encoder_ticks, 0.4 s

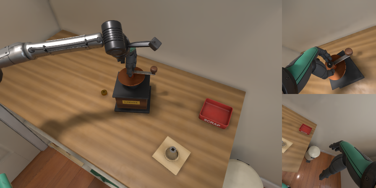R joints 104 57 -57 124 -102 103 -119, 441 -170 1131, 0 0 -100, 100 0 0, 96, tips 15 -12 123, 21 106 124, 4 106 125, -13 107 122, -28 104 102. L joints 124 66 -109 102 65 -83 77, 566 365 1004, 0 0 -100, -77 -64 0, 31, tips 15 -23 124, 24 -69 125, 6 -69 125, -10 -40 66, -21 -39 60. Torso joints 216. Base. Camera 270 3 1429, 43 46 -78, 70 -71 -3
3227,2695,1397,3463,890,3222,695,96,15,-12,123,21,106,124,4,106,125,-13,107,122,-28,104,102,3458,2795,810,3214,2784,1108,2921,31,15,-23,124,24,-69,125,6,-69,125,-10,-40,66,-21,-39,60,216,0,0,2048

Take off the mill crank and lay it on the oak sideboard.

3227,2696,1397,3463,890,3222,695,96,15,-12,123,21,106,124,4,106,125,-13,107,122,-28,104,102,3455,2796,810,3215,2781,1112,2924,18,15,-31,124,24,-63,125,6,-61,125,-10,-40,65,-22,-39,60,216,0,0,2048
